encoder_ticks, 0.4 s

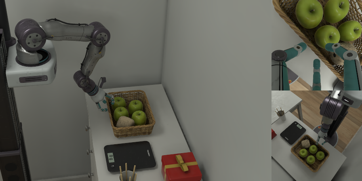R joints -17 95 115 -64 84, 377 98 106, 53 16 -83, 37 -93 6, 41, tips 0 -29 123, 22 13 123, -22 13 123. Torso joints 975. Camera 183 -1458 1332, 17 79 -59, 98 -19 3
1856,3134,3354,1322,3008,41,0,-29,123,22,13,123,-22,13,123,975

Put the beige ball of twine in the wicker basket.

1814,3164,3355,1269,2974,35,0,-27,123,21,12,123,-21,12,123,975
